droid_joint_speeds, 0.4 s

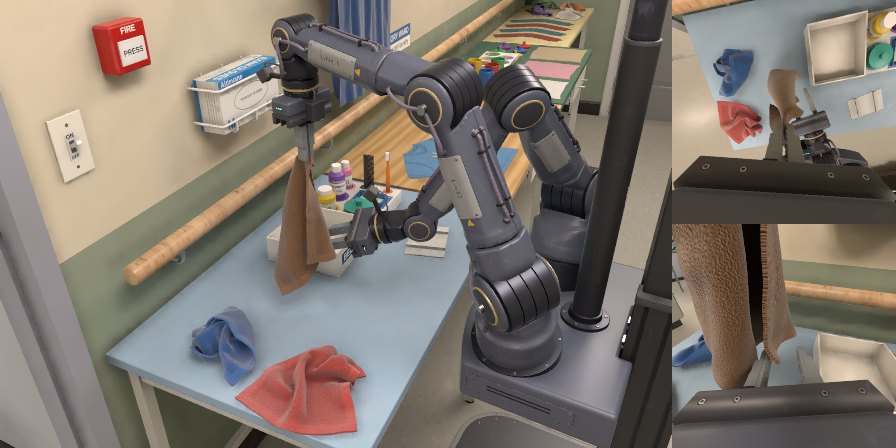R joints -73 61 -37 116 31 -41 -5, 507 102 154, 91 27 -31, 33 -93 15, 36. L joints -36 30 -27 57 -6 99 0, 503 151 377, 0 -1 -100, -18 -98 1, 4. Torso joints 450. Base. Camera -128 1002 830, 48 -72 -50, -84 -53 -4

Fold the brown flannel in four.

[-0.04, -0.08, -0.05, -0.03, 0.03, 0.11, -0.07, 0.68, 0.00, 0.00, 0.00, 0.00, 0.00, 0.00, 0.00, 1.00, 0.000, 0.000, 0.000, 0.000]
